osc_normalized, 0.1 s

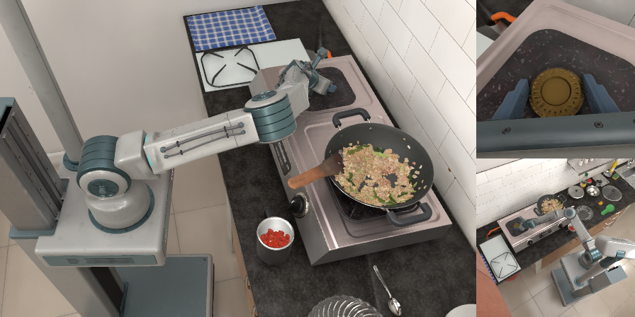R 637 484 119, 51 56 -65, 74 -67 1, 69. Base. Camera 353 -588 1100, 0 61 -79, 100 -1 -1

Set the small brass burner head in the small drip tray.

[0.000, 0.002, -0.007, 0.000, 0.008, -0.001, -0.17, 0.000, 0.000, 0.000]
